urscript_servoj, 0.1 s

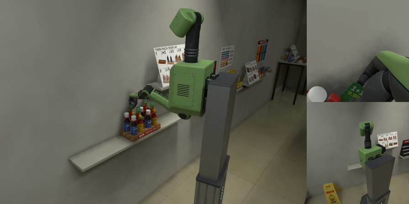R joints 10 23 107 -66 28, 575 -325 221, 29 -11 -95, 89 -34 31, 7, tips 15 31 124, 16 62 126, 7 44 66, -10 41 58. Torso joints 854. Base. Camera -258 984 844, 42 -83 -36, -89 -45 2
servoj([0.1768, 0.4019, 1.8702, -1.1596, 0.4873])
rq_move(235)
set_thumb([0.015, 0.031, 0.124])
set_index([0.016, 0.062, 0.126])
set_middle([0.007, 0.044, 0.066])
set_ring([-0.010, 0.041, 0.058])
set_torso([0.854])
set_base([0.000, 0.000, 0.0000])

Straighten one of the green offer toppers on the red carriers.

servoj([0.1761, 0.4035, 1.8709, -1.1589, 0.4885])
rq_move(210)
set_thumb([0.015, 0.025, 0.124])
set_index([0.015, 0.068, 0.125])
set_middle([0.007, 0.044, 0.070])
set_ring([-0.010, 0.040, 0.064])
set_base([0.000, 0.000, -0.0001])
